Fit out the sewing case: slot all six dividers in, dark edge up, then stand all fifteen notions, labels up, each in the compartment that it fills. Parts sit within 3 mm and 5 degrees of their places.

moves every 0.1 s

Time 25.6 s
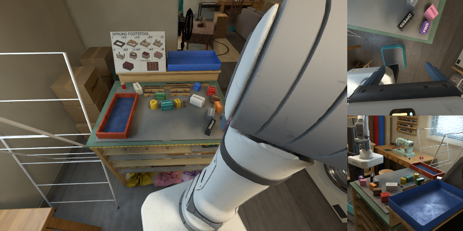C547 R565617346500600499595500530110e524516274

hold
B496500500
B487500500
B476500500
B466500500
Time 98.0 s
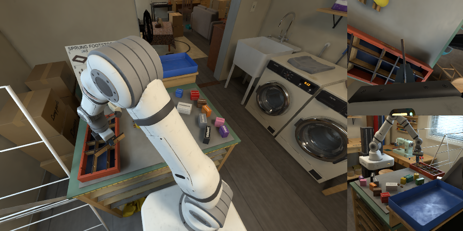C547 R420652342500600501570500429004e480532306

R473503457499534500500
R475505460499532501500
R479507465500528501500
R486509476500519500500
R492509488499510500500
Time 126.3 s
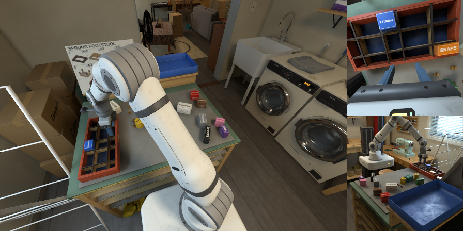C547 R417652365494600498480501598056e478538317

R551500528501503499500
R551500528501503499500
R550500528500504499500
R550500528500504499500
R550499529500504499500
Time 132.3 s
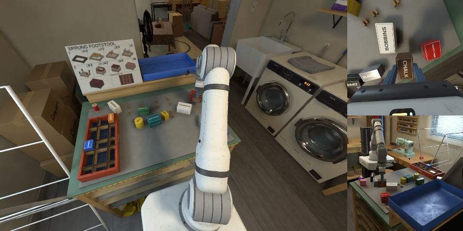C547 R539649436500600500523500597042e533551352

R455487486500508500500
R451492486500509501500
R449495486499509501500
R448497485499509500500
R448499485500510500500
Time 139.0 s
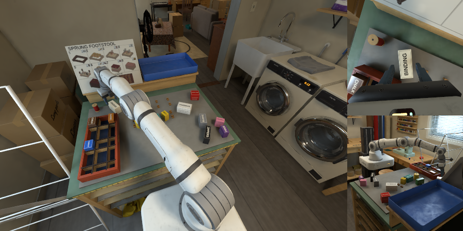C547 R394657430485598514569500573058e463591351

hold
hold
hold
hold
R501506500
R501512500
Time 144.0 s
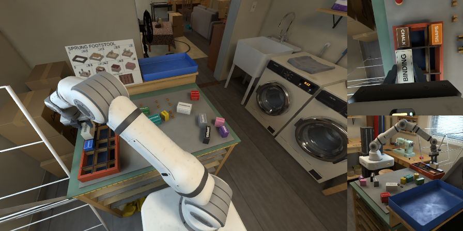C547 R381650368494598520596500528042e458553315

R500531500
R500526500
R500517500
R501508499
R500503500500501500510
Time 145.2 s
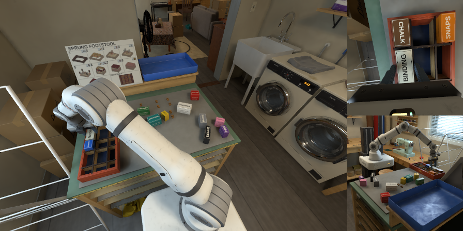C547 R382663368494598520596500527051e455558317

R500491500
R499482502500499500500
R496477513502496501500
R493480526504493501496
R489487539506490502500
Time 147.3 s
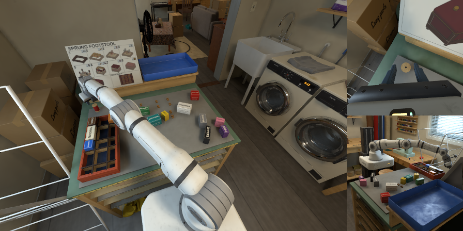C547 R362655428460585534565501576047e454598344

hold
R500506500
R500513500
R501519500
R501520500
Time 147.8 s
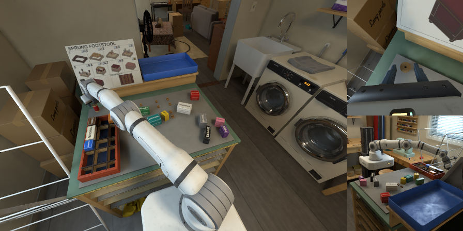C547 R363661428460585534565501576047e454599344

R501516500
R500511500
R500504500501500500500
hold
hold
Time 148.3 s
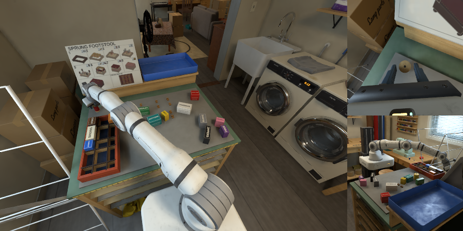C547 R363665428460585535565500576047e453601345

R500500499500500500482
hold
hold
hold
hold
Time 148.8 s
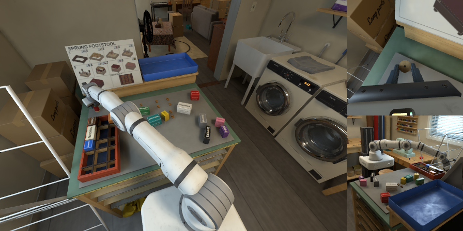C547 R363665428460585535565500576032e453600344

hold
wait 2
R500489500
R501477499
R505467492500503500500
R510465484500506500500
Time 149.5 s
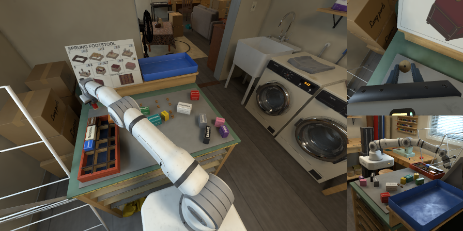C547 R364656425461585536568500574032e454593343

R514467474500509500500
R519475466499511500500
R523483460499514500500
R526488457500516499500
R527493453500516499500
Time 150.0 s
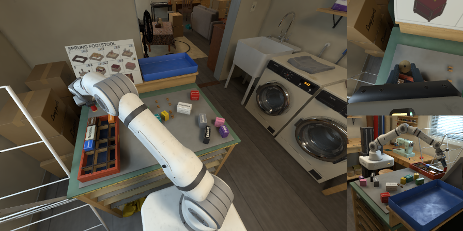C547 R375645406470584545583500556032e460562329

R528497452500517500500
R529500451499517500500
R529501450499518499500
R530501450499518499500
R530501449500518499500
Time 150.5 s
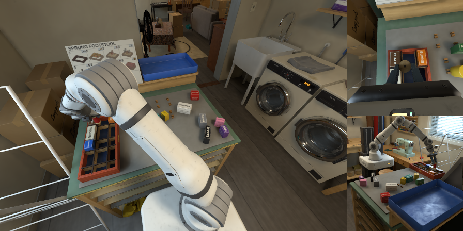C547 R389644383483584551595501530032e466544313

R530501449500518499500
R529501449499518499500
R530501450499518499500
R530501450499518499500
R529501449500518500500
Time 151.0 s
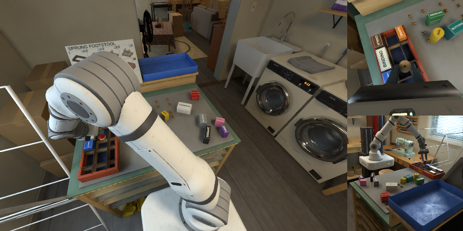C547 R406644353502585553600500496032e471535298

R528501450500518500500
R528502451499518499500
R527504453499517499500
R525506456499515499500
R522507461499514499500
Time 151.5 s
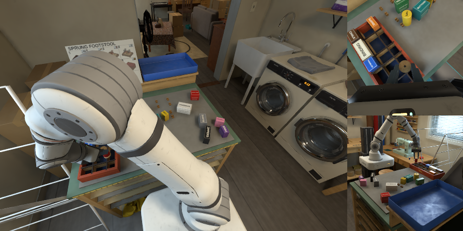C547 R420646329517585551594501467032e475530287

R516508473499510499500
R508508485499506499500
R503506494
R501503497500501500500
hold
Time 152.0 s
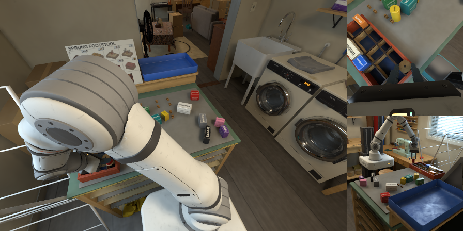C547 R424648323521585549591500460032e474531285

hold
hold
R500509501
R500518500
R499525500
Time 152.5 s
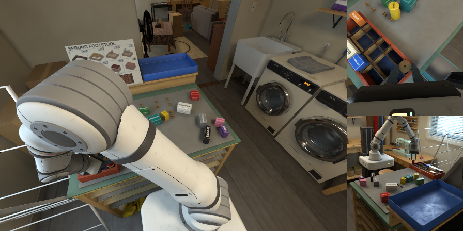C547 R423653323522585549591500460032e471532285

R499527500
R500522500
R500515500
R500508500
R501503500500500500509
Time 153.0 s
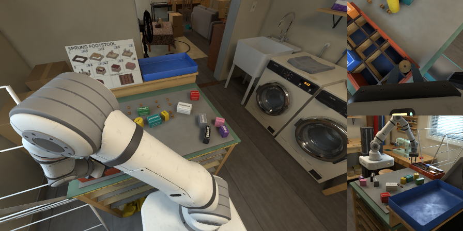C547 R423662323522584549591500460032e465537286

R500501500
hold
hold
hold
hold
R500489500
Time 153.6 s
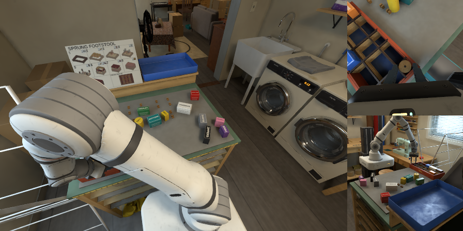C547 R423662323522584549591500460041e465537286

R502479501
R512474504498500501500
R524476509497499501506
R537484514496499502500
R545493517495498502500
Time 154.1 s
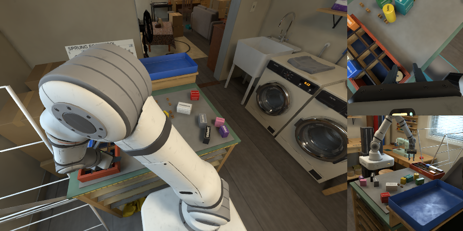C547 R435651327519587545592500461046e478528287

R550499519494498502500
R552500520494498502500
R553500520494498502500
R552500520494498502500
R552500520494498502500
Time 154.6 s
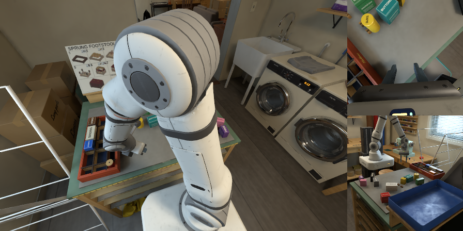C547 R463651338513593535594500465047e499521291

R552500520494498502500
R553500519494499502500
R552500520494499502500
R548500520494498501500
R530499513
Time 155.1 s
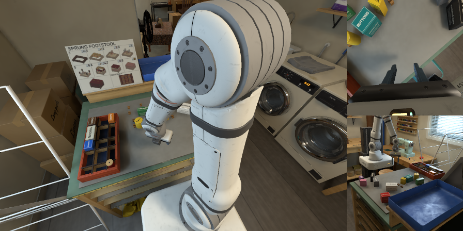C547 R489652348508597524595500468047e514518291

R511499505
hold
hold
R500500501500500500500
hold
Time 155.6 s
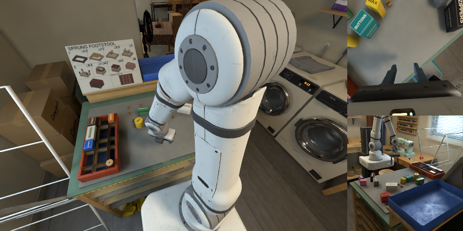C547 R490652348509597525595500468047e515518291

hold
R505496502499500500500
R513492505
R527493509497499501500
R540497513495498502500
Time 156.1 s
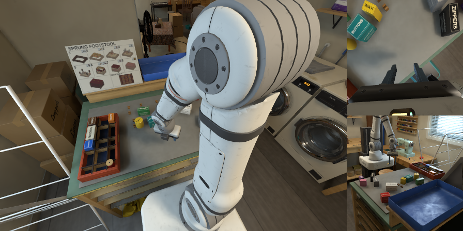C547 R498649351507597521595500469047e518517290

R547500517495498502500
R549500518495498501500
R549500518494498501500
R549500518494499501500
R550500518494499501500
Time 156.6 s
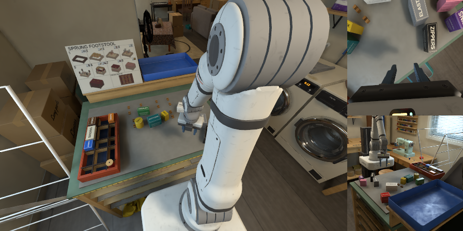C547 R523649360503599511596500472047e524518295

R550500518494498501500
R549502518494498501500
R547505517494498500500
R540511514495498500500
R531517511497499500500
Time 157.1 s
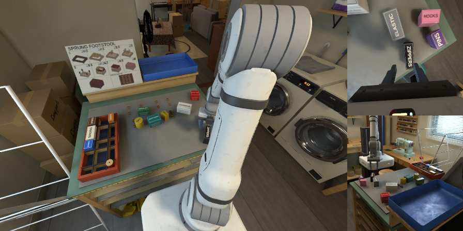C547 R546653368500600501597500475047e532521308

R518518507498499500500
R507514503
R501507500
R500503500
hold
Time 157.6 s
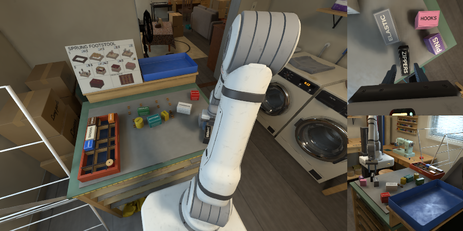C547 R550658370500600500597500476047e536525316

hold
hold
hold
R500506500500501500500
R500512500
R500516500
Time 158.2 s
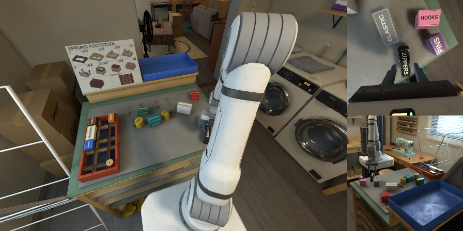C547 R550660370500600500597500475047e536526318

R500517501
R500514500
R500509500
hold
hold
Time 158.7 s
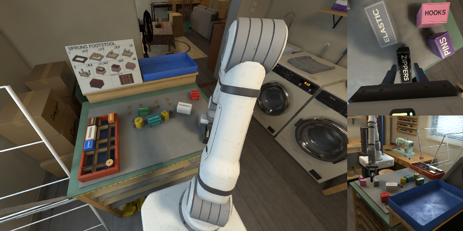C547 R550666370500600500597500475047e538528323

R500500500500500500495
hold
hold
hold
R500500500500500500495
hold
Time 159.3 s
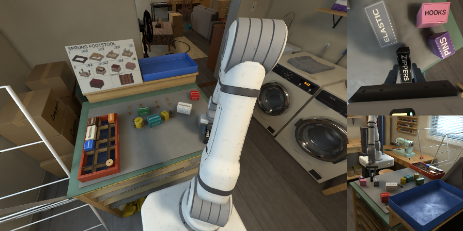C547 R550666370500600500597500475037e538528323

R500500501500500500495
hold
R500499500500500500496
hold
hold
hold
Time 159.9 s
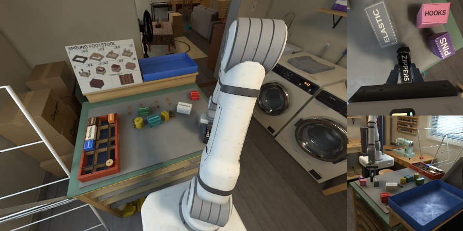C547 R550666370500600500597500475032e538528323

R500490500
R498478500
R491469500500499500500
R483466500500498500500
R472469501500497500500
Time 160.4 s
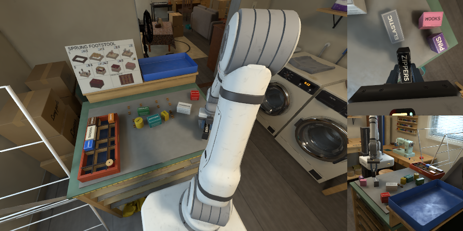C547 R545653370500600500597500477032e534523313

R463474501500496500500
R456482501500495500500
R451488502500495501500
R448493502500495501500
R446495502500494501500
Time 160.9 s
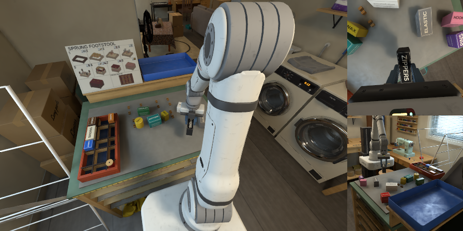C547 R520645371501600500599499486032e525520306

R444498502500494501500
R444500502500494501500
R443501502499494501500
R443500502499494501500
R443500503500494500500
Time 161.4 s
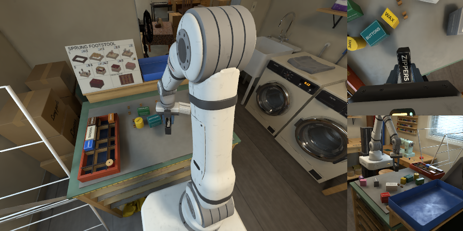C547 R490645372501600500600499497032e515522309

R443500503500494500500
R443501502500494501500
R443501503500494501500
R443501502500494501500
R443500502500494501500
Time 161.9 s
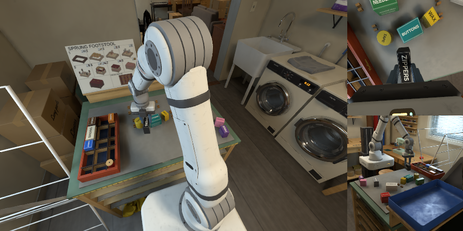C547 R460645373501600500600499508032e502526314

R443500502500494501500
R444500503500494501500
R444501502500494500500
R445500502500494500500
R447500502500494501500
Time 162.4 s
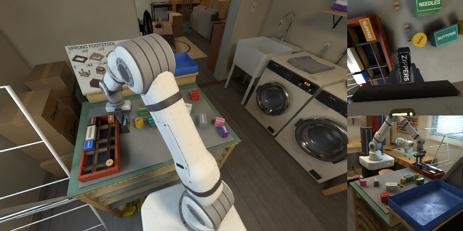C547 R431645375501600500598499519032e486534319

R450501502500494501500
R453502502500495501500
R457503501500495500500
R470503501
R483503501500498501500
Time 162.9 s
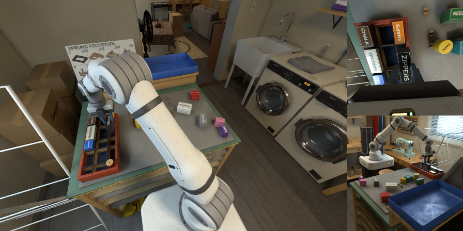C547 R410647376501600500596499526032e473544322

R493502500500499501500
R497501500
hold
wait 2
R500499500
R500501500
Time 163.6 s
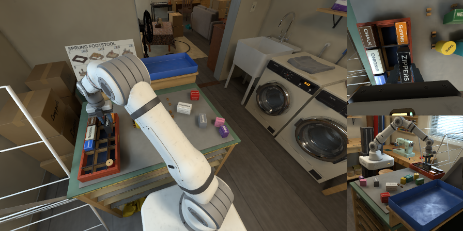C547 R408647376500600500596500527032e471546323

R500510499
R499520499
R499529500
R500532500
R500526500
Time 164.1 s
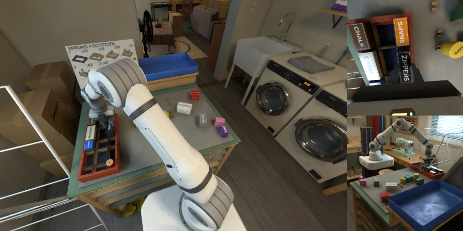C547 R408659375501600499596500527032e468550325

R500517500
R500509500
R501504500500500500510
R501500500500500500509
hold
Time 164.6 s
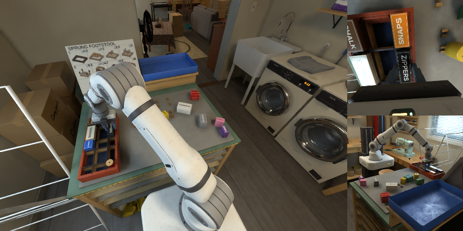C547 R408664376500600500596500527042e467552326

hold
hold
hold
R500489499
R501479500
R510474504500501500500
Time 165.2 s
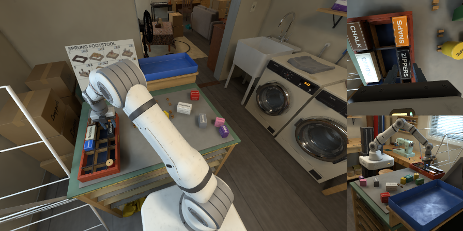C547 R408659376500600500596500527041e468550325

R522476510500503500540
R534483516500505500540
R543491521500507500540
R549497523500507500540
R551499524500507500540
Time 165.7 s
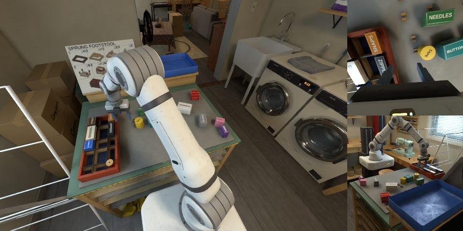C547 R427652384500600500598500518064e480543327

R551499524500507500540
R551500523500508499537
R551500523501508499500
R551500524501507500500
R551500524500507500500
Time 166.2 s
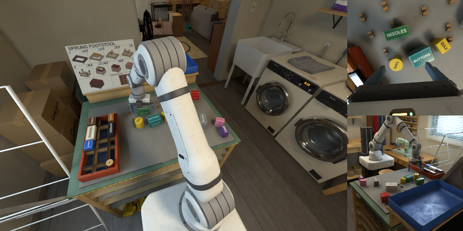C547 R456652398499600500600501503110e493539332

R551500524500508499500
R551500524500507499500
R551499523500507500500
R551499523500507500500
R551500524501508499500
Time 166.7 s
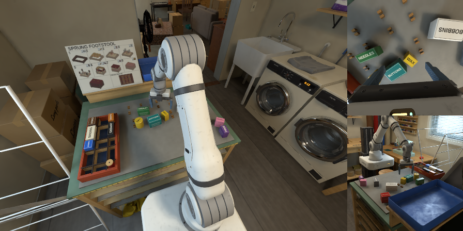C547 R484652411500600500599500490110e505539337

R551500524501508499500
R551500524500507500500
R551501523500507500500
R549502523500507499500
R545505521500507499500
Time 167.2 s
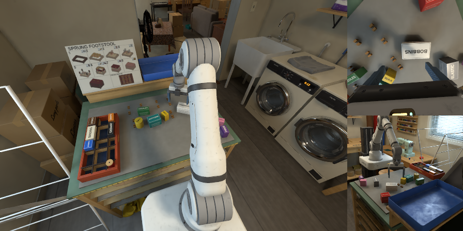C547 R510652423500600500597500476110e517543344

R539510518500506500500
R525512511
R511511505
R502507501501501499500
hold
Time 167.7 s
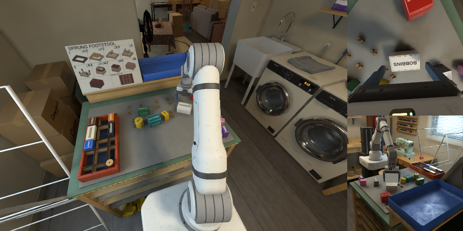C547 R519658427500600500596500471110e523548349

R500500500
hold
hold
R500506500500499500500
R500512500
R500517500
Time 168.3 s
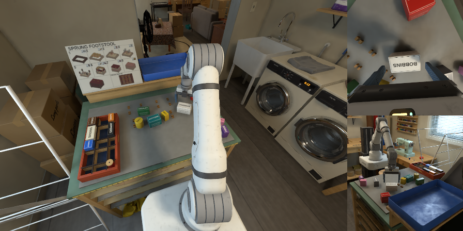C547 R519659427500600500596500472110e523549351

R500518500
R500515499
R500509500
R500504500
hold
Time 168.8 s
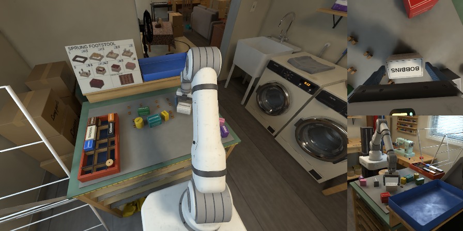C547 R519666427500600500596500472110e522552353

hold
R500500499500500500483
hold
hold
hold
